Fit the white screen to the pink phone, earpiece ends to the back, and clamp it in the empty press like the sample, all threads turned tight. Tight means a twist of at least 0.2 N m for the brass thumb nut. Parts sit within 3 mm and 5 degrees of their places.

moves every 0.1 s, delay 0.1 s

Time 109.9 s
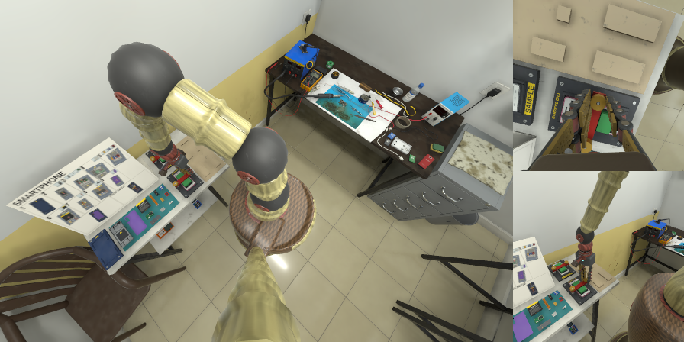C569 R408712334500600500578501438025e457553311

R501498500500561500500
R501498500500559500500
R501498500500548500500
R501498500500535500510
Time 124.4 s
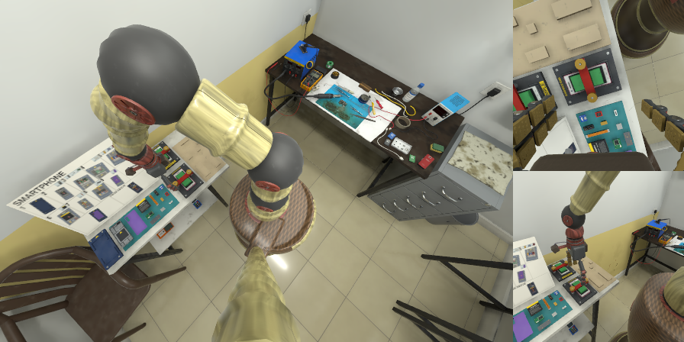C569 R401687317499600500551501414132e469540297

done
